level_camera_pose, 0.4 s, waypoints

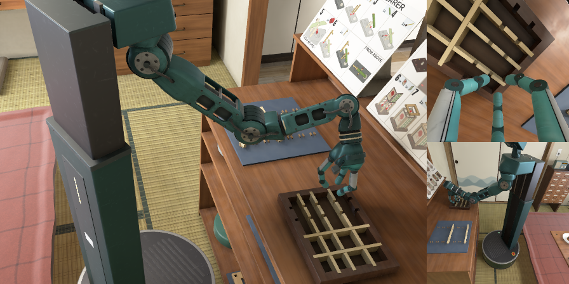R 391 878 871, -9 100 -3, -40 -1 92, 35, tips 0 -26 152, 22 13 152, -22 13 152. Base. Camera 1724, 3 64 77, 100 -4 0
R598719468491600497460499592035t500500500i500500500m500500500 B500500500

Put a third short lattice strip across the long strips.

R588719505493600497445499583035
